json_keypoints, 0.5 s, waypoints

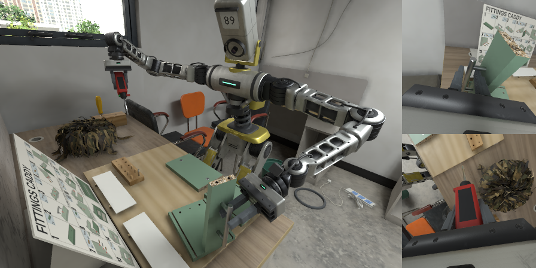R 426 -411 302, 4 15 -99, 96 -26 0, 42. L 567 363 162, 89 -30 -34, -31 -95 0, 24. Base. Camera 869 530 533, -67 -60 -43, -69 72 6
{"right": {"points": [420.8, -429.2, 420.1, 396.0, -402.4, 301.6, 455.7, -418.8, 301.6]}, "left": {"points": [459.8, 398.2, 203.5, 559.9, 341.8, 162.5, 573.8, 383.6, 162.4]}, "base": [0.0, 0.0, 0.000]}

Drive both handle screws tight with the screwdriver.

{"right": {"points": [420.6, -429.0, 421.1, 400.7, -403.5, 302.6, 450.8, -417.2, 302.6]}, "left": {"points": [437.1, 406.5, 212.0, 537.2, 350.2, 170.8, 551.0, 392.0, 170.7]}}
